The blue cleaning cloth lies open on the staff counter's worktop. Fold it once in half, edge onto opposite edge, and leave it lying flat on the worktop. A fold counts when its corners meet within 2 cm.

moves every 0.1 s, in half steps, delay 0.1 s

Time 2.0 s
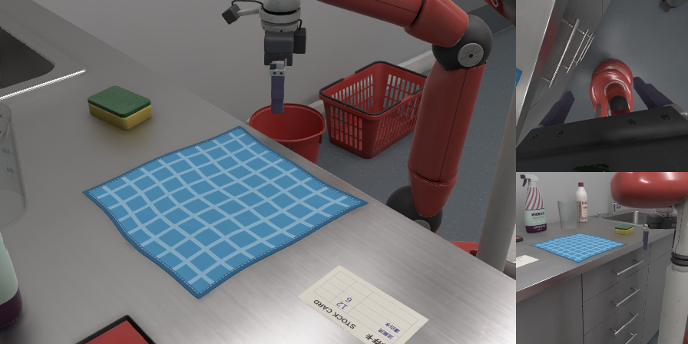C535 R507634505495600500502500600093e588615509

R485442490498474517478
R484446479498470517500
R485454469497468515487
R482466460498468513500
R479478454498468508487
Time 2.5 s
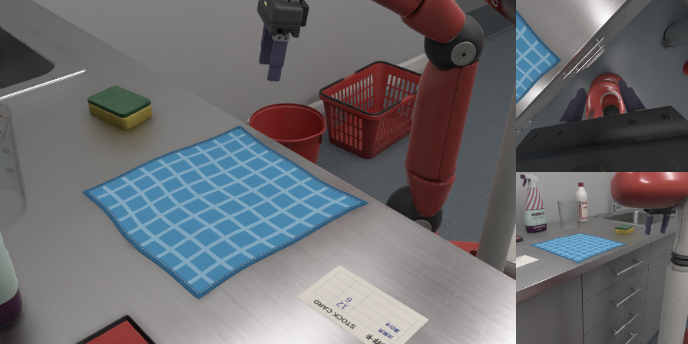C535 R503622499483598496478500597058e584615510

R475488450497468506500
R473496446497466506487
R474504444497466506500
R474510444495468507488
R473518442493470508500
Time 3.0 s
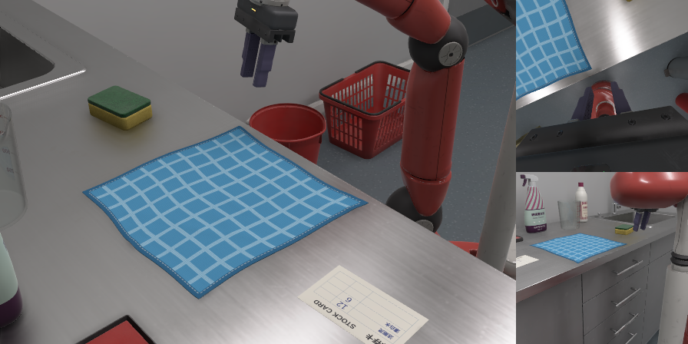C535 R496621485479597488449500586025e577615509

R474524444493474508500
R478528455496484505500
R485526469
R494514485
hold
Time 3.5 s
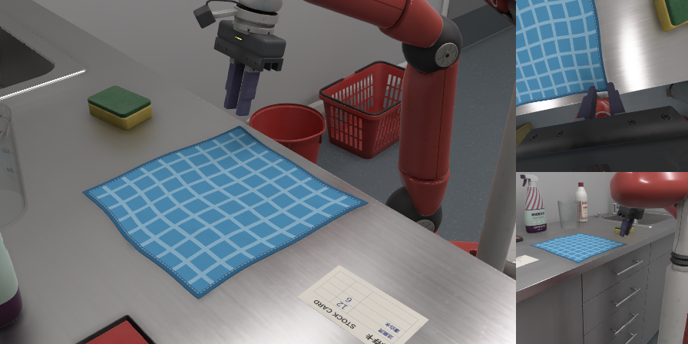C535 R490628472478596481436500577020e575615508

hold
hold
R501498502
hold
R502496504
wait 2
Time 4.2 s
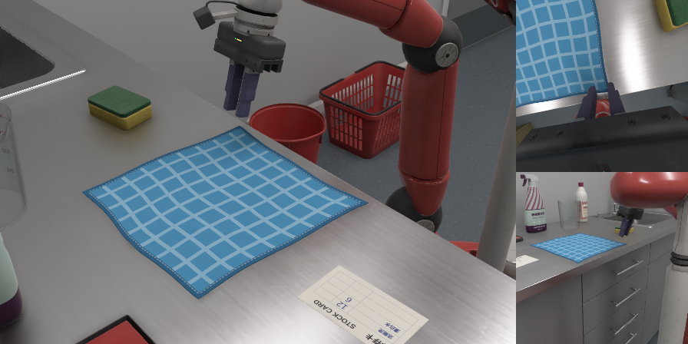C535 R490627472477596481436500577020e575615508

hold
R501502502
R501506502
R500508500
R502510499
R502512499
